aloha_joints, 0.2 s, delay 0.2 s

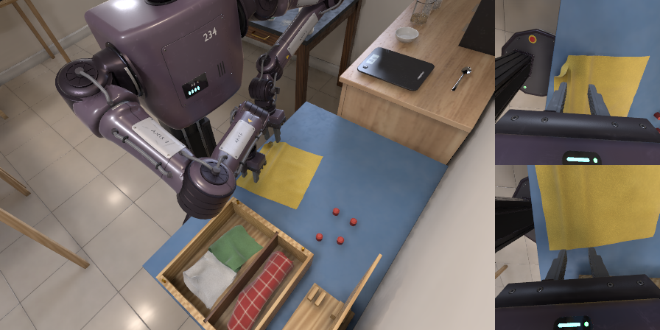R joints 71 -5 -117 110 -73 -28 100, 192 39 72, 2 -1 -100, 97 26 2, 36. L joints 19 77 -110 141 24 -62 -1, 130 211 72, 16 1 -99, 95 26 16, 35. Torso joints 820. Base. Camera 651 -292 901, -48 34 -80, 69 72 -10
[0.328, 1.347, -1.928, 2.456, 0.411, -1.089, -0.024, 0.32, 1.242, -0.081, -2.051, 1.923, -1.272, -0.483, 1.754, 0.33, 0.820, 0.000, 0.000, 0.000]

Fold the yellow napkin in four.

[0.381, 1.357, -1.612, 2.456, -0.496, -1.051, 0.726, 0.32, 1.250, -0.087, -2.021, 1.869, -1.264, -0.429, 1.685, 0.33, 0.821, 0.000, 0.000, 0.000]
